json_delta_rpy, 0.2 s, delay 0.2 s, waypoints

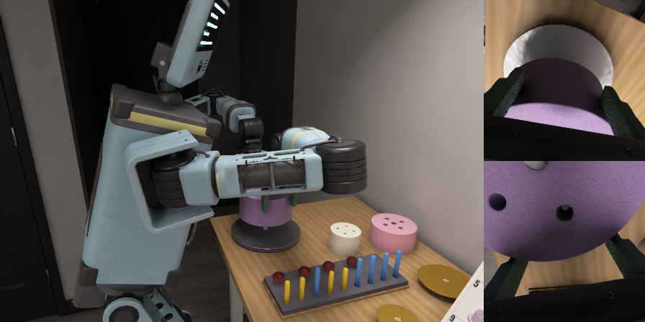R 371 -76 1006, 0 15 -99, 100 5 0, 91. L 359 93 1005, 1 -15 -99, 100 6 0, 91. Base. Camera -67 -913 1478, 33 88 -33, 93 -36 -1

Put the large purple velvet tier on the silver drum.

{"right": {"position": {"x": -0.2, "y": 7.0, "z": -51.2}, "rotation": {"roll": 1.8, "pitch": 0.0, "yaw": 0.6}}, "left": {"position": {"x": 0.5, "y": -6.0, "z": -50.8}, "rotation": {"roll": -1.6, "pitch": -0.2, "yaw": -0.6}, "grip": 0.82}, "base": {"forward": 0.0, "left": 0.2, "turn_left": 0.0}}
